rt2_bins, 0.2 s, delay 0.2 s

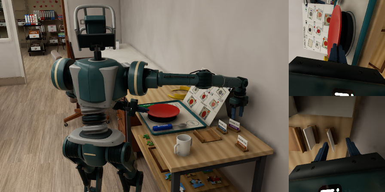R 299 -743 887, 1 0 -100, 71 -70 1, 54. L 346 -182 851, 24 -94 -24, -5 24 -97, 4. Base. Camera -1231 -550 1562, 91 22 -35, 23 -97 -1

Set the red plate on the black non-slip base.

0 128 128 128 128 128 128 130 127 129 127 125 129 127 255 128 128 128
